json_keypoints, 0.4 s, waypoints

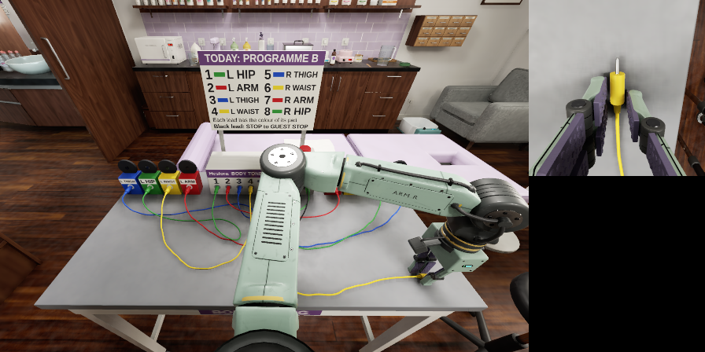R 465 -393 21, -1 -4 -100, -100 1 1, 18. Base. Head 0 39. Camera 242 0 512, 78 0 -63, 0 -100 0
{"arm": {"points": [466.5, -389.1, 141.4, 484.3, -393.6, 21.3, 446.4, -393.0, 21.6]}, "base": [0.0, 0.0, 0.000], "head": [-0.001, 0.680]}

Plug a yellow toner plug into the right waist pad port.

{"arm": {"points": [466.5, -389.0, 141.3, 475.4, -393.4, 21.3, 455.4, -393.1, 21.5]}}
